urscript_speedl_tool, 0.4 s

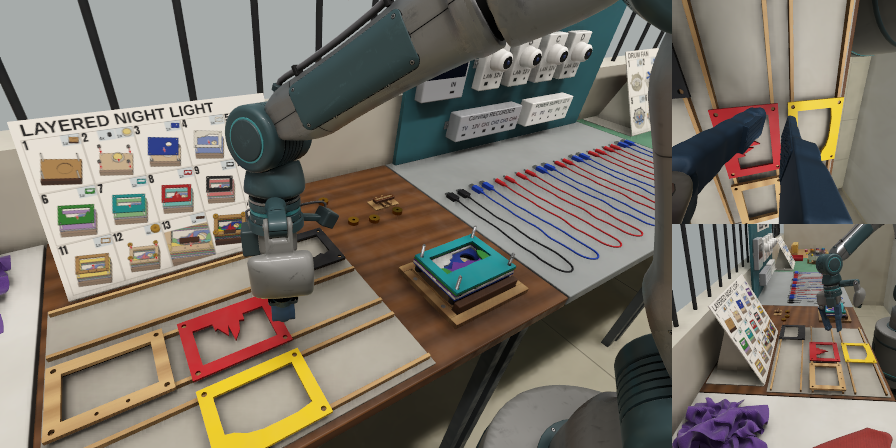R -56 416 362, 5 98 -19, 17 -20 -96, 24. Base. Camera 503, 3 59 81, 100 -5 0

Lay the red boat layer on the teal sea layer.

speedl(in_tool([-0.083, 0.018, 0.066, 0.05, 0.13, -0.69]), a=5)
rq_move(186)
set_base([0.000, 0.000, 0.000])
